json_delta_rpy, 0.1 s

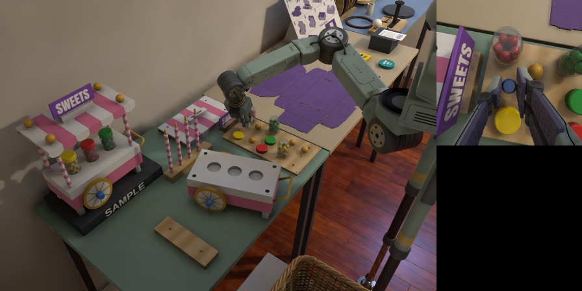R 731 -75 55, -1 -45 -89, -100 0 1, 21. Base. Camera 237 963 936, 38 -65 -66, -87 -49 -3

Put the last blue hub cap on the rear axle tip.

{"arm": {"position": {"x": -4.7, "y": 8.5, "z": 4.0}, "rotation": {"roll": 5.5, "pitch": 0.9, "yaw": 0.6}, "grip": 0.00}}
